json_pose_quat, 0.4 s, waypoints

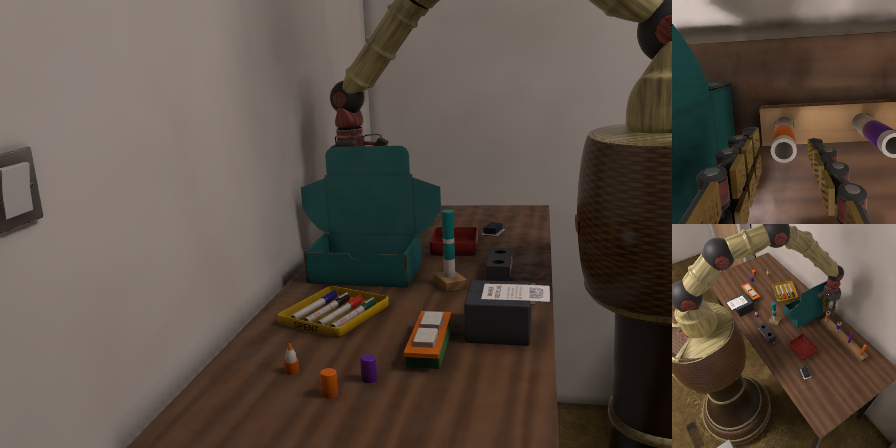R 711 -186 115, 0 1 -100, -7 -100 -1, 44. Base. Camera 354 1453 531, 23 -94 -26, -97 -22 -7
{"arm": {"position": [0.711, -0.186, 0.115], "rotation": [0.003, -0.999, 0.034, 0.001], "gripper": 0.044}, "base": [0.000, 0.000, 0.000]}

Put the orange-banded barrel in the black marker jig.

{"arm": {"position": [0.710, -0.187, 0.094], "rotation": [0.000, -0.999, 0.034, -0.004], "gripper": 0.020}}
